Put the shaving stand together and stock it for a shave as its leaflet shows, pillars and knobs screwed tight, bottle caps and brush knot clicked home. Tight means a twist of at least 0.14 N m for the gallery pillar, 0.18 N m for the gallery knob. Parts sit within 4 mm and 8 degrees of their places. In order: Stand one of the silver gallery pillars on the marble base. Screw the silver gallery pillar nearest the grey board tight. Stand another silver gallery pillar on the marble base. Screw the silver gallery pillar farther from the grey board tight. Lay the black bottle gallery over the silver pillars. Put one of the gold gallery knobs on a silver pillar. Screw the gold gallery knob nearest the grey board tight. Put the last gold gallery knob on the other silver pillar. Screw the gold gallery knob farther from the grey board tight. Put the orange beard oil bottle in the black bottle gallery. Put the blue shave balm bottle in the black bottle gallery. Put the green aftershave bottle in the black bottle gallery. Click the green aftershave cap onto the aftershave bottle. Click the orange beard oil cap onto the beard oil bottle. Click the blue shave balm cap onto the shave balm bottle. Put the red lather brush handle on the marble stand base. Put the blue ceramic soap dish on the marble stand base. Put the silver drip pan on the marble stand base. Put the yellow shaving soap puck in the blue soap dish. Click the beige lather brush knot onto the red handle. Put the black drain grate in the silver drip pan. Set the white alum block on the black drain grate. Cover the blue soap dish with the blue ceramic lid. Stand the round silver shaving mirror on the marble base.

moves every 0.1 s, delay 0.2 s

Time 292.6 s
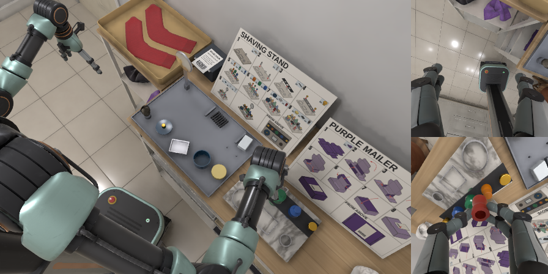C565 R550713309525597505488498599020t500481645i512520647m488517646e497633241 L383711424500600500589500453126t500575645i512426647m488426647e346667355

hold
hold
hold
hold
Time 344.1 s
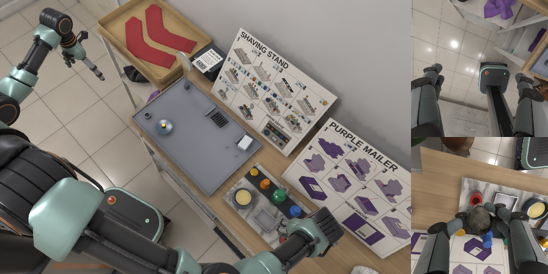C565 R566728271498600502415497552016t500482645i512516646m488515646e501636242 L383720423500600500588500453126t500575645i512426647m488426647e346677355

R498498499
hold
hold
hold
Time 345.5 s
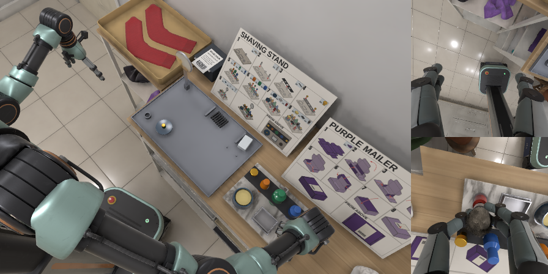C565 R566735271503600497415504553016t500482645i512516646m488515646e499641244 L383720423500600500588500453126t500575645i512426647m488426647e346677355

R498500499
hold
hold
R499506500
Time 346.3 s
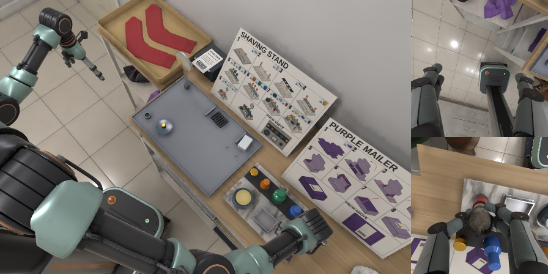C565 R566737271504600497415505553016t500482645i512516646m488515646e498644246 L383720423500600500588500453126t500575645i512426647m488426647e346677355

hold
R499503499
R499498499
R499494499
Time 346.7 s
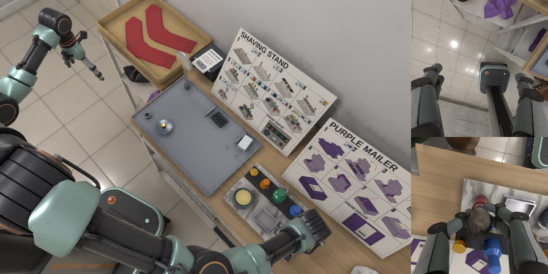C565 R566737271504600497415505553016t500482645i512516646m488515646e498644246 L382721423500600500588500453126t500575645i512426647m488426647e346677355

R498491500
R498492499
hold
R498497499
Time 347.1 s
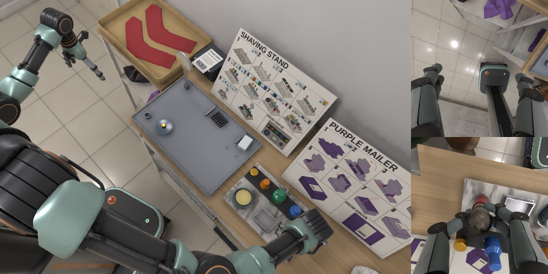C565 R567735271503600497415505553016t500482645i512516646m488515646e498642244 L383720423500600500588500453126t500575645i512426647m488426647e346677355

hold
R499498500
hold
hold
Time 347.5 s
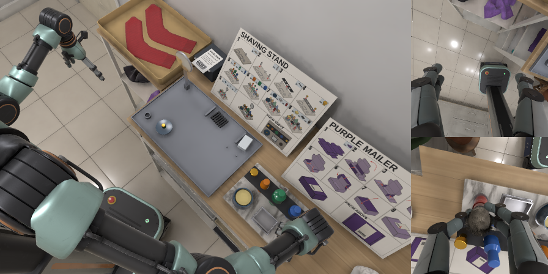C565 R566735271504600497415505553016t500482645i512516646m488515646e498641244 L383720423500600500588500453126t500575645i512426647m488426647e346677355

R498501499
R498503500
R498504500
R498504500t500519492i500484494m500485494
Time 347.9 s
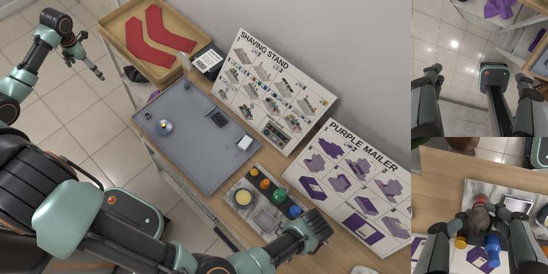C565 R566736271504600497415505553016t500482645i512516646m488515646e498642244 L383720423500600500588500453126t500575645i512426647m488426647e346677355

Rt500507498i500495499m500495499
Rt500499500i500501500m500501500
Rt500498500i500502500m500502500
R499501499t500497500i500503500m500503500
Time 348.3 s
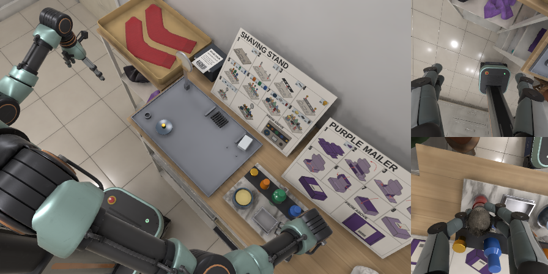C565 R566737271504600497415505553018t500481645i512517647m488516646e498643245 L383720423500600500588500453126t500575645i512426647m488426647e346677355

Rt500497500i500504500m500504500
Rt500489500i500513500m500513500
Rt500491500i500511500
Ri500508500m500509500
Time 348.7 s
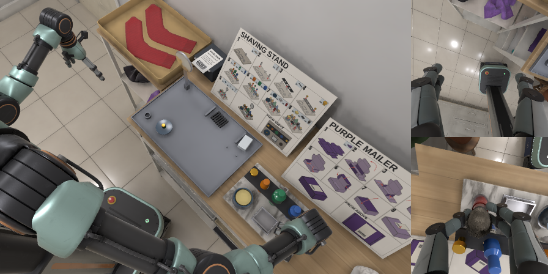C565 R566738271503600497415504553026t500477645i512520647m488519646e498644246 L383720423500600500588500453126t500575645i512426647m488426647e346677355

hold
R499496499m500501500
R499483499
R499469499
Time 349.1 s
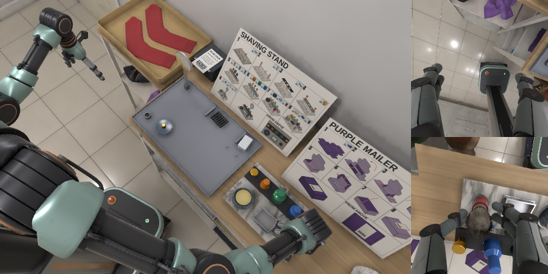C565 R566737271503600497415505553044t500469645i512530647m488530646e498643245 L383720423500600500588500453126t500575645i512426647m488426647e346677355

R498463500
R496464504500500500500t500496500i500504500m500504500
R488471516
R480480529
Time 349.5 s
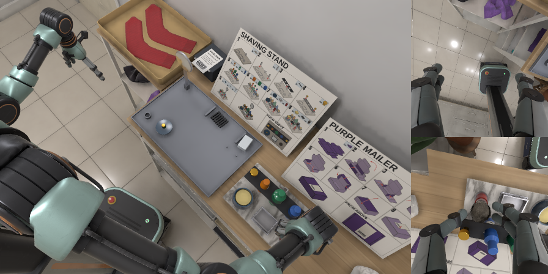C565 R566726271504600497415505553044t500469645i512530647m488530646e502629238 L383720423500600500588500453126t500575645i512426647m488426647e346677355

R471489541
R467493549501500501500
R463496554
R464498554501500501500
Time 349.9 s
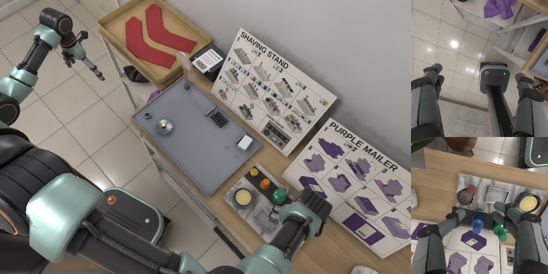C565 R557719285504600497415505553051t500465645i512534647m488533646e503626238 L383720423500600500588500453126t500575645i512426647m488426647e346677355

R464500554501500501500
R464502555501500501500
R464503556501500501500
R465503554501501501500
